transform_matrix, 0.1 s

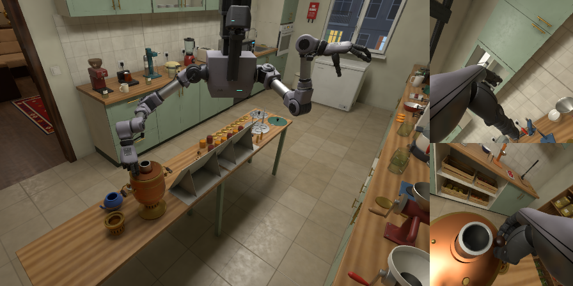R 498 -533 331, 0 0 -100, 96 27 0, 22, tips 15 31 124, 22 69 125, 5 66 125, -12 41 58, -27 38 53. L 511 433 867, 27 67 -69, -50 -51 -69, 96, tips 15 12 123, 26 -105 124, 5 -106 125, -16 -106 122, -40 -102 103. Base. Camera 1431 -247 1117, -83 10 -55, 10 99 4
right matrix: -0.272 0.962 -0.003 0.498 0.962 0.272 -0.003 -0.533 -0.002 -0.004 -1.000 0.331; gripper: 0.022; thumb: 0.015 0.031 0.124; index: 0.022 0.069 0.125; middle: 0.005 0.066 0.125; ring: -0.012 0.041 0.058; little: -0.027 0.038 0.053
left matrix: 0.820 -0.503 0.272 0.511 -0.537 -0.514 0.669 0.433 -0.197 -0.695 -0.692 0.867; gripper: 0.096; thumb: 0.015 0.012 0.123; index: 0.026 -0.105 0.124; middle: 0.005 -0.106 0.125; ring: -0.016 -0.106 0.122; little: -0.040 -0.102 0.103
base: 0.000 0.000 0.000

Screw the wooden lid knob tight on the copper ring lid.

right matrix: -0.633 0.774 -0.002 0.499 0.774 0.633 -0.004 -0.534 -0.002 -0.004 -1.000 0.332; gripper: 0.023; thumb: 0.015 0.030 0.124; index: 0.022 0.070 0.125; middle: 0.005 0.067 0.125; little: -0.027 0.039 0.053
base: 0.000 0.000 -0.001
